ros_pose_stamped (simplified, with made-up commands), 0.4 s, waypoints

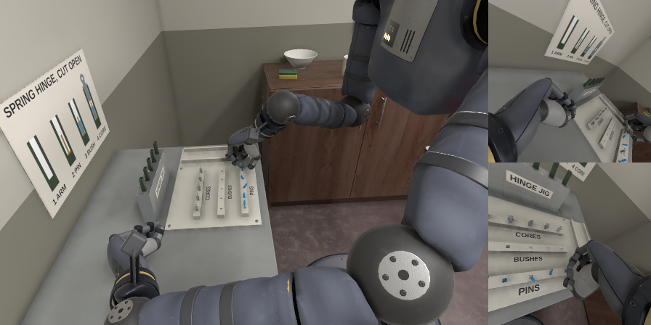R 411 -106 17, 1 0 -100, 80 -60 1, 0, tips 17 39 105, 20 51 107, 7 44 68, -10 41 60, -22 41 54. L 592 140 68, -37 -86 -34, -92 40 0, 0, tips 14 -39 123, 22 -48 125, 4 -49 125, -12 -51 122, -28 -53 110. Base. Camera 436 547 499, -4 -81 -58, -100 7 -3
right_pose: {position: {x: 0.4106, y: -0.1062, z: 0.0169}, orientation: {x: 0.894, y: 0.449, z: 0.004, w: 0.001}}
right_gripper: {position: 0.0000}
right_thumb: {thumb_x: 0.0174, thumb_y: 0.0387, thumb_z: 0.1054}
right_index: {index_x: 0.0200, index_y: 0.0506, index_z: 0.1069}
right_middle: {middle_x: 0.0066, middle_y: 0.0442, middle_z: 0.0678}
right_ring: {ring_x: -0.0100, ring_y: 0.0413, ring_z: 0.0602}
right_little: {little_x: -0.0218, little_y: 0.0406, little_z: 0.0545}
left_pose: {position: {x: 0.5917, y: 0.1397, z: 0.0684}, orientation: {x: 0.450, y: -0.685, z: 0.315, w: 0.479}}
left_gripper: {position: 0.0000}
left_thumb: {thumb_x: 0.0136, thumb_y: -0.0394, thumb_z: 0.1229}
left_index: {index_x: 0.0215, index_y: -0.0482, index_z: 0.1249}
left_middle: {middle_x: 0.0038, middle_y: -0.0490, middle_z: 0.1245}
left_ring: {ring_x: -0.0123, ring_y: -0.0509, ring_z: 0.1218}
left_little: {little_x: -0.0276, little_y: -0.0531, little_z: 0.1096}
base: {forward: 0.0000, left: 0.0000, turn_left: 0.000}

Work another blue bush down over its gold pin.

right_pose: {position: {x: 0.4084, y: -0.1082, z: 0.0086}, orientation: {x: 0.894, y: 0.449, z: 0.000, w: 0.000}}
right_thumb: {thumb_x: 0.0178, thumb_y: 0.0413, thumb_z: 0.1055}
right_index: {index_x: 0.0203, index_y: 0.0477, index_z: 0.1063}
right_middle: {middle_x: 0.0066, middle_y: 0.0442, middle_z: 0.0680}
right_little: {little_x: -0.0214, little_y: 0.0406, little_z: 0.0546}
left_pose: {position: {x: 0.5923, y: 0.1394, z: 0.0681}, orientation: {x: 0.450, y: -0.685, z: 0.315, w: 0.479}}
left_thumb: {thumb_x: 0.0143, thumb_y: -0.0422, thumb_z: 0.1228}
left_index: {index_x: 0.0218, index_y: -0.0503, index_z: 0.1249}
left_middle: {middle_x: 0.0039, middle_y: -0.0493, middle_z: 0.1239}
left_ring: {ring_x: -0.0123, ring_y: -0.0512, ring_z: 0.1217}
left_little: {little_x: -0.0275, little_y: -0.0535, little_z: 0.1096}
base: {forward: 0.0001, left: 0.0000, turn_left: 0.000}
